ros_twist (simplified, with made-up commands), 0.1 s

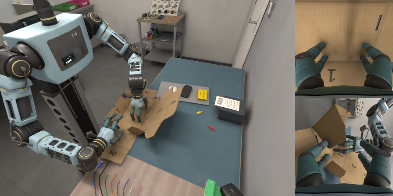R 386 -132 879, -3 97 -24, -1 24 97, 72, tips 19 -44 131, 19 44 131, -19 45 131, -19 -44 131. L 426 15 816, -1 0 -100, -4 100 0, 84, tips 18 50 131, 19 -50 131, -19 -50 131, -19 50 131. Base. Camera 725 -505 1467, -32 67 -67, 92 38 -6

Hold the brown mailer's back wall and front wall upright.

right_twist: {linear: {x: 0.081, y: 0.012, z: 0.013}, angular: {x: -0.67, y: -0.03, z: 0.02}}
right_gripper: {position: 0.053}
right_thumb: {thumb_x: 0.000, thumb_y: 0.039, thumb_z: 0.000}
right_index: {index_x: 0.000, index_y: -0.038, index_z: 0.001}
right_middle: {middle_x: 0.000, middle_y: -0.038, middle_z: 0.001}
right_ring: {ring_x: 0.000, ring_y: 0.038, ring_z: 0.001}
left_twist: {linear: {x: 0.000, y: 0.000, z: 0.000}, angular: {x: 0.00, y: 0.00, z: 0.00}}
left_gripper: {position: 0.082}
left_thumb: {thumb_x: 0.000, thumb_y: 0.000, thumb_z: 0.000}
left_index: {index_x: 0.000, index_y: 0.000, index_z: 0.000}
left_middle: {middle_x: 0.000, middle_y: 0.000, middle_z: 0.000}
left_ring: {ring_x: 0.000, ring_y: 0.000, ring_z: 0.000}
cmd_vel: {linear: {x: 0.000, y: 0.000}, angular: {z: 0.00}}
